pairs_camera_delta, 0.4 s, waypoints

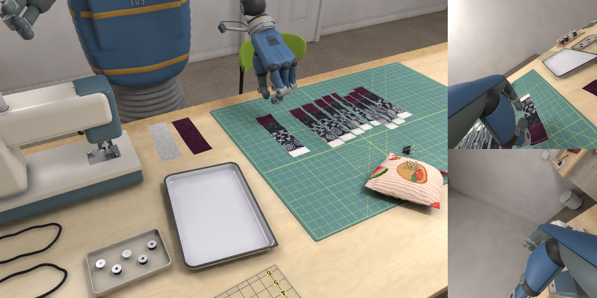R -362 -333 724, 59 50 -63, -76 62 -23, 154, tips 26 -17 196, 37 167 198, 7 168 200, -22 168 194. L 157 -162 1148, 9 86 49, -43 -42 80, 11, tips 30 -49 176, 31 -103 179, 11 -70 119, -19 -65 107. Camera 691, -1 -78 -63

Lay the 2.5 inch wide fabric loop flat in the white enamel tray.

R: position x=+0 y=+0 z=+0 | L: position x=-14 y=+6 z=+41 rotation rx=+6.3 ry=-2.0 rz=+2.4 grip=+1 thumb thumb_x=+0 thumb_y=+0 thumb_z=+0 index index_x=+1 index_y=+0 index_z=+0 middle middle_x=+0 middle_y=+0 middle_z=+0 ring ring_x=+0 ring_y=+0 ring_z=+0
